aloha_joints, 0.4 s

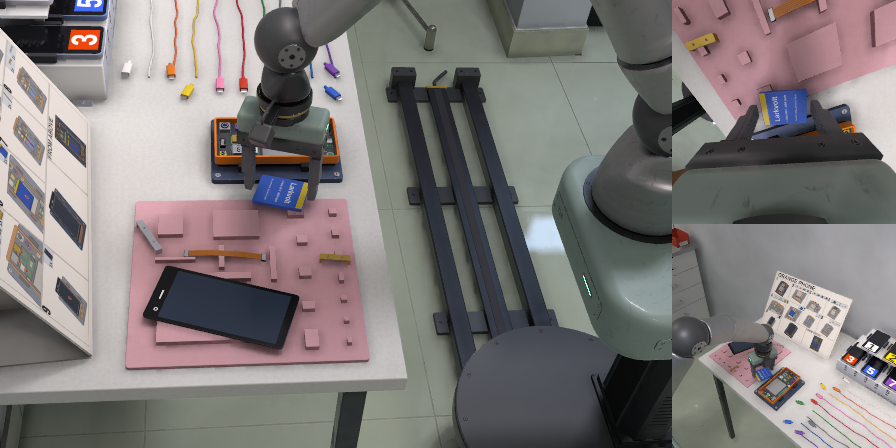R joints 21 32 23 102 -11 48 -67, 553 -16 28, 0 7 -100, 96 -29 -2, 75. Torso joints 414. Camera 645 898 918, -13 -68 -72, -99 10 8
[0.369, 0.567, 0.404, 1.785, -0.193, 0.842, -1.164, 0.68, 0.414]

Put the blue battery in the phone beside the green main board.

[0.373, 0.578, 0.404, 1.792, -0.191, 0.822, -1.170, 0.68, 0.414]
